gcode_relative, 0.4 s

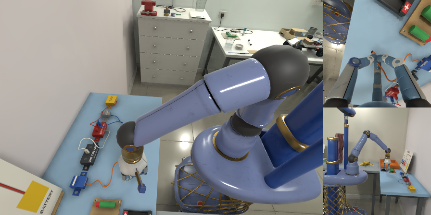R 471 166 57, 6 0 -100, 100 -5 6, 0, tips 0 -7 146, 5 3 145, -7 6 146. Base. Camera 389 373 635, -1 -69 -72, -100 -5 6

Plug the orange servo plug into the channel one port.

G91 G1 X4.4 Y-1.0 Z-22.9
